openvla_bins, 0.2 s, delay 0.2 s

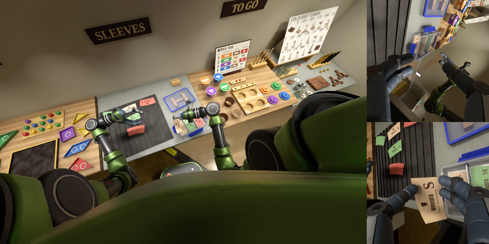R -35 -29 782, -60 11 79, 78 -12 61, 33, tips 0 -25 145, 12 25 146, -12 26 146. L -266 -32 757, 84 -1 54, 36 -72 -59, 47, tips 0 33 145, 12 -31 147, -12 -31 146. Base. Camera 866, 0 -41 -91

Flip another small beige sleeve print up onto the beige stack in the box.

130 128 131 136 137 126 37 128 128 128 128 128 128 128 128 128 89 121 143 98 102 111 96 128 128 128 128 128 128 128 128 128 128 128 128
